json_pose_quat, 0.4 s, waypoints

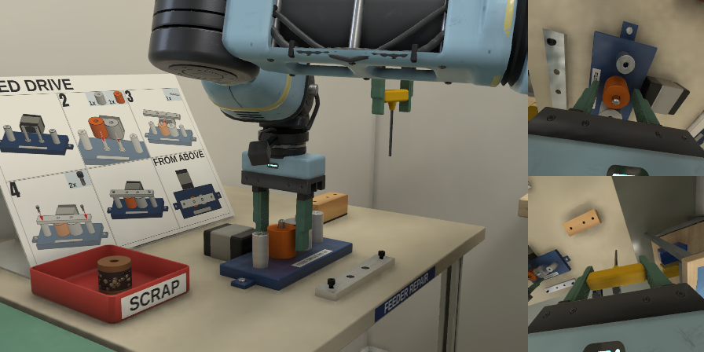R 454 -311 210, 0 0 -100, -20 -98 0, 79. L 478 38 45, 1 0 -100, 100 -6 1, 58. Base. Camera 55 748 289, 53 -83 -19, -84 -54 0
{"right": {"position": [0.454, -0.311, 0.210], "rotation": [0.002, -0.995, 0.101, 0.000], "gripper": 0.079}, "left": {"position": [0.478, 0.038, 0.045], "rotation": [0.003, 0.728, 0.686, 0.003], "gripper": 0.058}, "base": [0.000, 0.000, 0.000]}

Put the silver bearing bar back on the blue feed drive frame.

{"right": {"gripper": 0.069}, "left": {"position": [0.478, 0.038, 0.057], "rotation": [0.003, 0.728, 0.686, 0.002]}}
